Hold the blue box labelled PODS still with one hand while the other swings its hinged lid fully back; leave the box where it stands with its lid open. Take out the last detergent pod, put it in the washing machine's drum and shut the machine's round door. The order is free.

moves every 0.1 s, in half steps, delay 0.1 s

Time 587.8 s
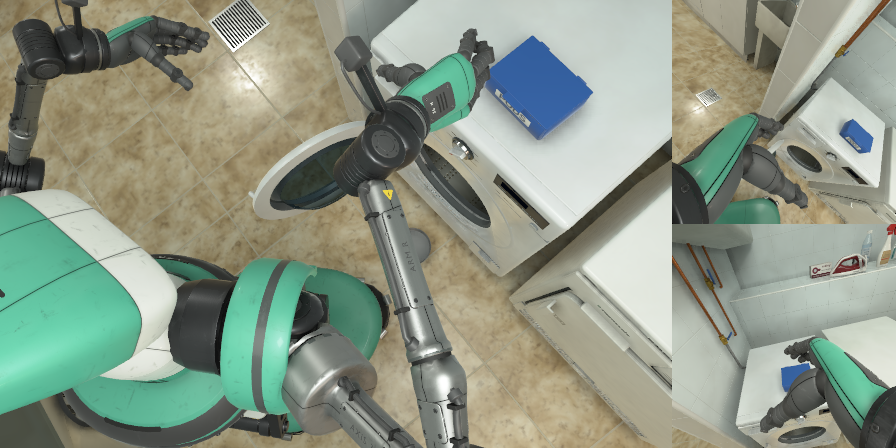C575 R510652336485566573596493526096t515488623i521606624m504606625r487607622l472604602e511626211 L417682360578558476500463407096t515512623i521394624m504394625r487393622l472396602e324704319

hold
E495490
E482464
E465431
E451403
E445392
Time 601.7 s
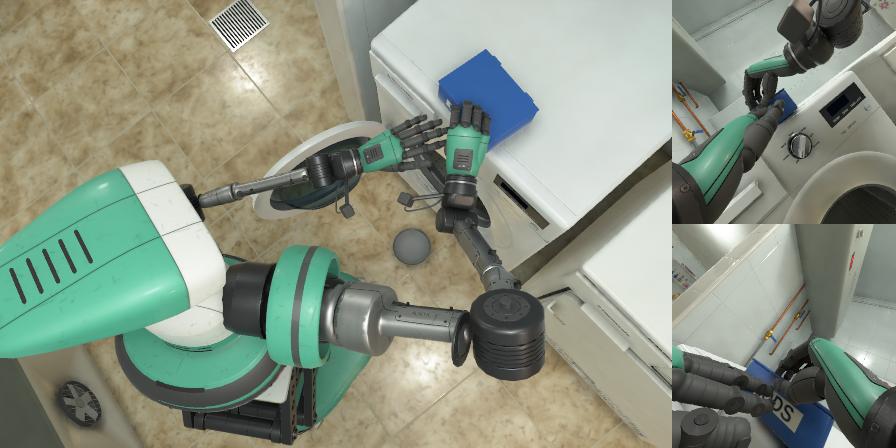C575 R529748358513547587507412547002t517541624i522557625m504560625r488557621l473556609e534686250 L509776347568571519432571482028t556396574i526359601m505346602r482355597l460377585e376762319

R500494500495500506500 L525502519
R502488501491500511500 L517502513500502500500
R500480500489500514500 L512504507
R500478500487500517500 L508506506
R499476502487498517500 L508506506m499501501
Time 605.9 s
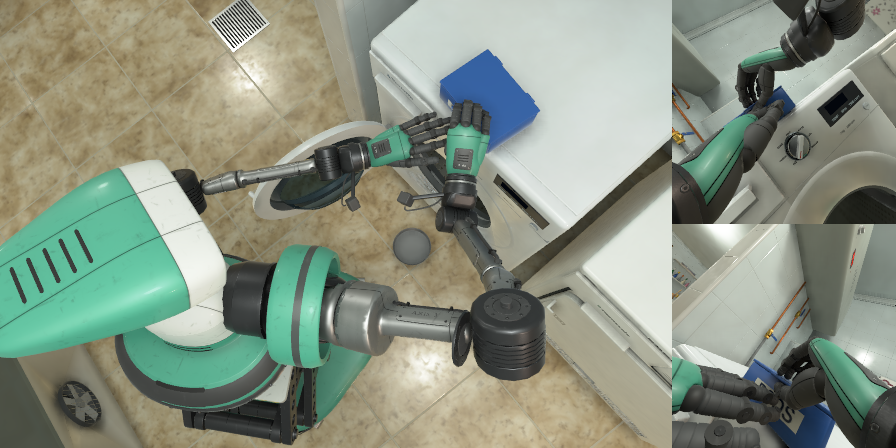C575 R529748358513548587508413548012t514535623i520560624m504562624r488561621l473562609e534686249 L512778349569571516431571484028t556396574i526359600m504347602r482355598l460377585e379757324

R503498502500502500500t501497501
hold
Rm500500501
R500500500 Li500500499
hold
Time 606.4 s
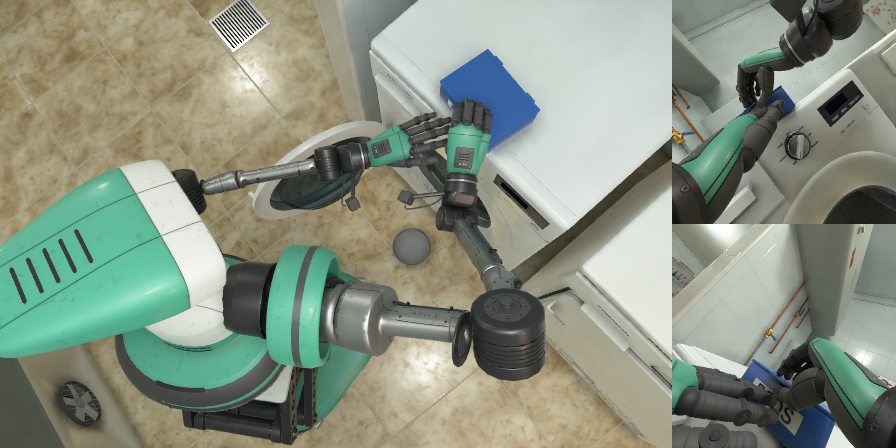C575 R530748359513548586508413548014t515531624i520559625m504561624r488562621l473565609e534686249 L512778349569571516431571484028t556396574i526359600m504347602r482355598l460377585e379757324

Li500500499m501499499
Rt500505500i501497500m500496500r500497501l500495500 Li501496495
R502500501
Rt500505500i501496500m500496500r500496500l500494500
Rt500505500i501498500m500501500r500495500l500494500
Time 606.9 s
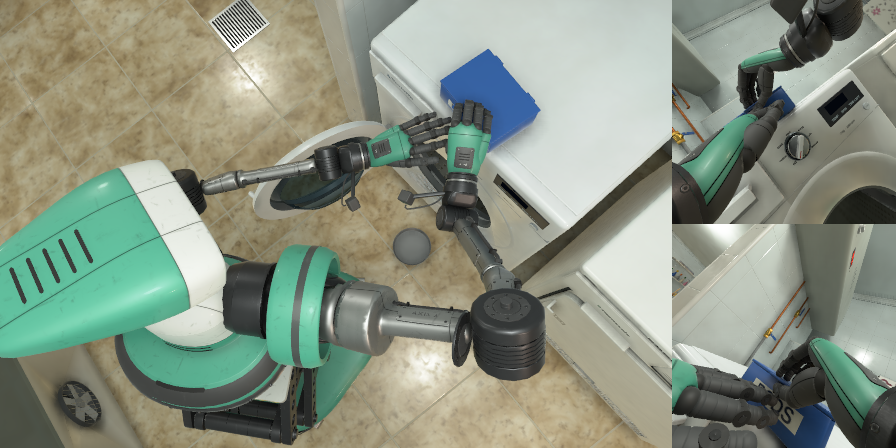C575 R530748359513548586508413548009t515535625i520558625m504559625r488559622l472561609e534686249 L512778349569571516431571484028t556396574i527360601m505346602r482355598l460377585e379757324

Rt499505500i500501500m500501500r500495500l500494500
Rt499506500r500495500l500495500 Li500497496
Rt500508497i500495498m500497499r500498499l500498500
Rt502522490i499487495m500493497r500496498
Rt504534481i499481492m500490495r501493497
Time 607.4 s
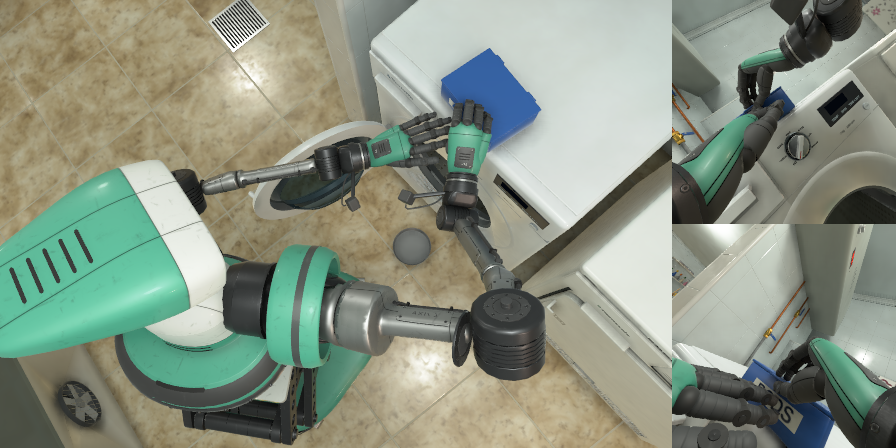C575 R530748359513548586508412548005t515538625i521557625m504559625r488556622l472554610e534686250 L512778349569571516431571484028t556396574i526359601m505346601r482355598l460377585e379757324

Rt504536480i499481492m501489496 L502498501
Rm501489495 L505498506500502500500
Rt504534481 L510496510500504500500
Rt503534481 L513496510
R500500500 L516496509
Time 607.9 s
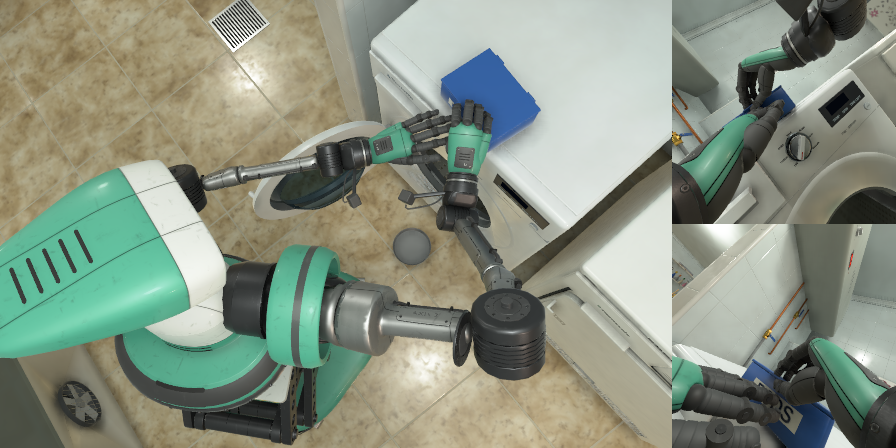C575 R530748359514547587507412547002t517540624i524555625m504558625r488555622l472554610e534686250 L513777350569571515431571486028t556396574i526359601m505346601r482355598l460377585e380755325

R500498500495500504500 L517498508
R500492500492500507500 L517502511
R498488499490500510500 L517508511
R497482498489500514500 L516512512m499501501
R494478498488498516500 L517516513m498502503
